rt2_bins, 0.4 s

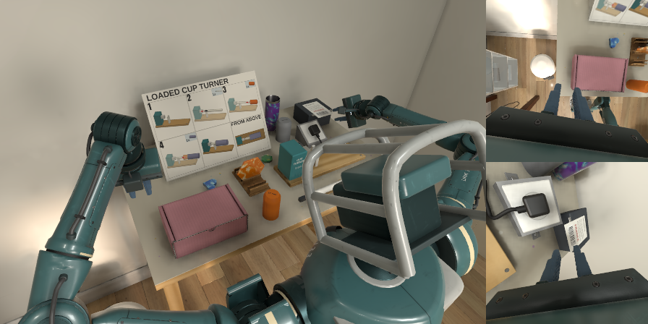R 634 -460 112, 82 -2 -57, 57 1 82, 26. L 407 328 253, 30 -6 -95, -18 -98 1, 24. Base. Camera -144 355 756, 68 -35 -64, -46 -89 0

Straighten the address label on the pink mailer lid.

0 157 128 109 128 128 128 195 128 128 128 128 128 128 200 128 128 128
